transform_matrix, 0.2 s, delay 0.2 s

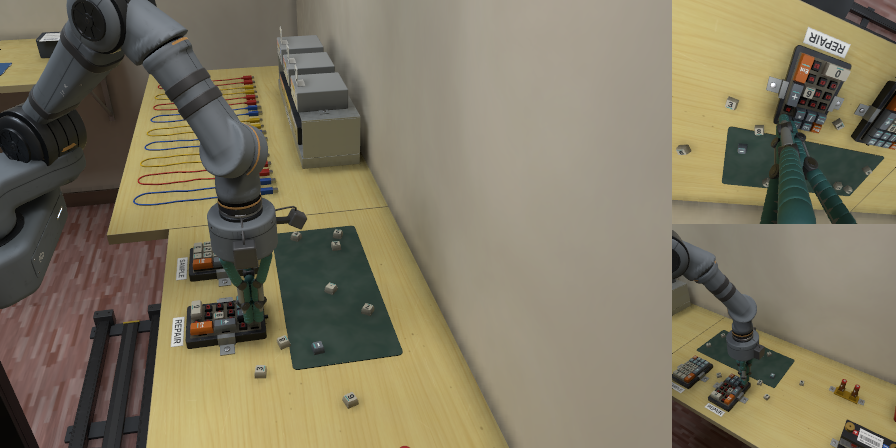R 473 -89 43, 0 0 -100, -86 50 -1, 2. Base. Camera 486 -831 687, 14 83 -54, 98 -17 -1
matrix: -0.504 -0.864 0.005 0.473 -0.864 0.504 -0.003 -0.089 0.000 -0.005 -1.000 0.043; gripper: 0.002
base: 0.000 0.000 0.000

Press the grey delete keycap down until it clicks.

matrix: -0.503 -0.864 0.001 0.474 -0.864 0.503 0.001 -0.088 -0.001 -0.001 -1.000 0.032; gripper: 0.000
